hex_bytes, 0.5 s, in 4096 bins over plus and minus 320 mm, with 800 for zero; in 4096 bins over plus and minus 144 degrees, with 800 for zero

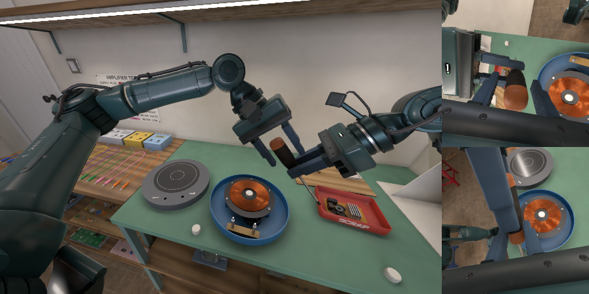R 166 212 263, -66 71 24, 36 2 93, 26. L 143 183 273, 61 75 -24, -71 66 26, 55. Base. Camera 482, 0 51 86, 100 0 0

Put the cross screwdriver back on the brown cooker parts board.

800800800800800800FED7FE8176C58007FE7FD807800800800
